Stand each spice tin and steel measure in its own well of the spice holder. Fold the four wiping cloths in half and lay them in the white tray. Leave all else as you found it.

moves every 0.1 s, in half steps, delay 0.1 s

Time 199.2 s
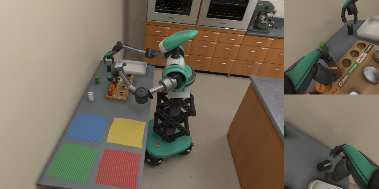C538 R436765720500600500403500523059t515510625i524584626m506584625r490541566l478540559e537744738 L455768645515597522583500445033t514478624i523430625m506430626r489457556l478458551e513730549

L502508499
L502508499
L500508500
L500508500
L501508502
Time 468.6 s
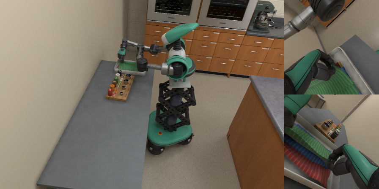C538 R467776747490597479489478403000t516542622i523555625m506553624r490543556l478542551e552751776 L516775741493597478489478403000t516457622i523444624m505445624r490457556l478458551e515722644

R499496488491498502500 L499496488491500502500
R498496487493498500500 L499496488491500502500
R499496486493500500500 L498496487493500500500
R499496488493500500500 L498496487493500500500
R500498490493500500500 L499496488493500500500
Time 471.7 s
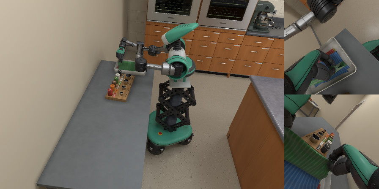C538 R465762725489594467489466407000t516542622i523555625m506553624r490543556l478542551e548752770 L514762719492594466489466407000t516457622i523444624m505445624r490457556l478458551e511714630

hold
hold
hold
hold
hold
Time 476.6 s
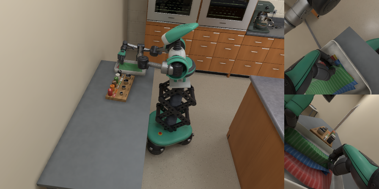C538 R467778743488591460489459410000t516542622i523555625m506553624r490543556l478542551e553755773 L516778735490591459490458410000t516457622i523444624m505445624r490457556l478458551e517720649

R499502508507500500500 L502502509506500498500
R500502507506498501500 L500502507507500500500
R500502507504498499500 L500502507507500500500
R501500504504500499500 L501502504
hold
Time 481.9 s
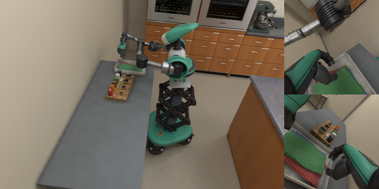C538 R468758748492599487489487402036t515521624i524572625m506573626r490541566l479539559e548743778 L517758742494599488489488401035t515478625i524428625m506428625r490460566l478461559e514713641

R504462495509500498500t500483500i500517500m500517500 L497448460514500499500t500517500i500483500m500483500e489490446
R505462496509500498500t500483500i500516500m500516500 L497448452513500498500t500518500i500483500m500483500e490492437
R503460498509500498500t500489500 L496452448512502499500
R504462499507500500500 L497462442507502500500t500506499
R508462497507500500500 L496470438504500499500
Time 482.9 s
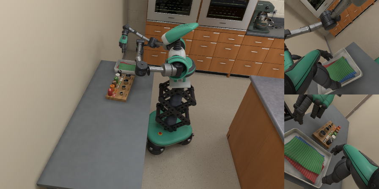C538 R473740747493600500488500401085t515497624i524596625m507596626r490541566l479539559e546734780 L514740712494600501488500401084t515503624i524403625m506403625r490460566l478461559e512710608

R534484499 L496486431
R536486501e525496524 L496486431e520500437
R537486500e529488528 L496486431e523498438
R538486501e528490527 L497486432499500498500e527502440
R536486501500500500500 L498486434e528504444
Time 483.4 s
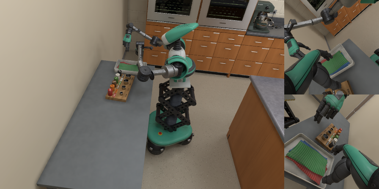C538 R483736747493600501488500401085t515497624i524596625m507596626r490541566l479539559e553732786 L513736694494600501488500401085t515503624i524403625m506403625r490460566l478461559e517711591

R532488499 L497488440e527504452
R527490500 L497490450e524502459
R521492502 L497494462
R514494502 L498494474
L499496486500500500500
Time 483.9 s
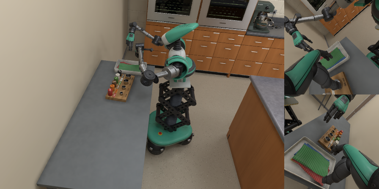C538 R490734747493600501488500401085t515497624i524596625m507596626r490541566l479539559e558732790 L512734680495600501488500401085t515503624i524403625m506403625r490460566l478461559e523712579

hold
L500500500
hold
hold
hold
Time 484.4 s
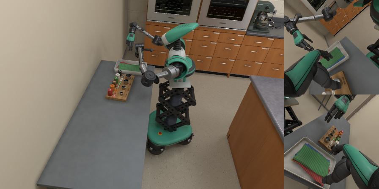C538 R490734747493600501488500401085t515497624i524596625m507596626r490541566l479539559e559732790 L512734679495600501488500401085t515503624i524403625m506403625r490460566l478461559e524712577

hold
hold
hold
hold
hold
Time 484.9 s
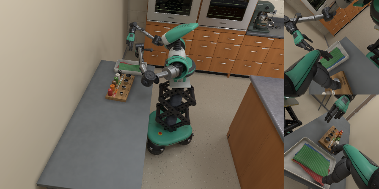C538 R490733747493600501488500401085t515497624i524596625m507596626r490541566l479539559e559732790 L512734679495600501488500401085t515503624i524403625m506403625r490460566l478461559e524712577

done
